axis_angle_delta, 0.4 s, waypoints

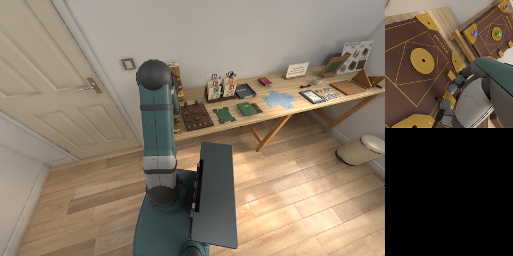R 152 -519 74, -19 -6 -98, 42 -90 -3, 6, tips 18 32 107, 18 60 109, 6 45 63. Base. Head -82 52. Camera -49 98 774, 9 -61 -79, -99 -14 0

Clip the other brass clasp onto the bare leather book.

position: 0.2 0.0 -0.2; rotation: 0.13 -0.77 -0.63 0.4; gripper: 0.0; thumb: 0.1 2.0 -1.3; index: 0.5 -2.1 -1.5; middle: 0.0 0.0 0.0
base: 0.0 0.0 0.0
head: 0.1 -0.1
